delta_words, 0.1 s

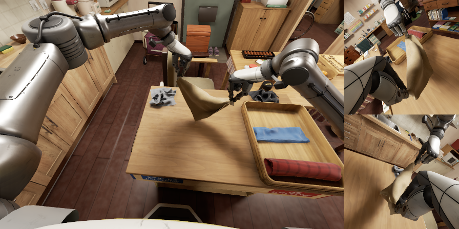R 247 400 414, 0 100 0, -81 0 58, 0, tips 17 42 134, 19 54 135, 7 49 67, -11 47 60. L 42 396 576, -1 100 0, -97 0 23, 0, tips 17 -42 134, 18 -56 136, 7 -48 68, -11 -47 60. Base. Camera 639, 0 78 63, 100 0 0

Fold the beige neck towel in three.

R right 6 up 5 away 1 tipaway 0t504537481i508464478m500499501r500500500 L right 6 away 4 cw 1 open 1t505462480i508536478m500500500r500500500 B500500500
